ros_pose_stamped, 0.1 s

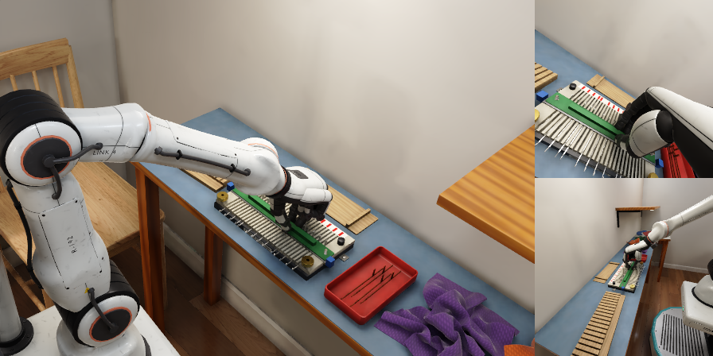R 531 20 45, 9 3 -100, 99 5 9, 6, tips 21 52 176, 34 79 178, 9 80 177, -14 60 79, -31 60 73. Base. Camera -182 -648 936, 53 57 -62, 77 -63 8
pose: {position: {x: 0.5312, y: 0.0202, z: 0.0453}, orientation: {x: 0.688, y: 0.724, z: 0.043, w: 0.021}}
gripper: {position: 0.0064}
thumb: {thumb_x: 0.0208, thumb_y: 0.0522, thumb_z: 0.1762}
index: {index_x: 0.0336, index_y: 0.0794, index_z: 0.1780}
middle: {middle_x: 0.0089, middle_y: 0.0804, middle_z: 0.1772}
ring: {ring_x: -0.0145, ring_y: 0.0603, ring_z: 0.0794}
little: {little_x: -0.0313, little_y: 0.0599, little_z: 0.0725}
base: {forward: 0.0000, left: 0.0000, turn_left: 0.000}

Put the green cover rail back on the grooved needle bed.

pose: {position: {x: 0.5310, y: 0.0203, z: 0.0440}, orientation: {x: 0.688, y: 0.724, z: 0.043, w: 0.020}}
gripper: {position: 0.0000}
thumb: {thumb_x: 0.0243, thumb_y: 0.0707, thumb_z: 0.1697}
index: {index_x: 0.0321, index_y: 0.0714, index_z: 0.1750}
middle: {middle_x: 0.0080, middle_y: 0.0721, middle_z: 0.1739}
ring: {ring_x: -0.0143, ring_y: 0.0603, ring_z: 0.0793}
little: {little_x: -0.0307, little_y: 0.0599, little_z: 0.0726}
base: {forward: 0.0002, left: 0.0000, turn_left: 0.000}
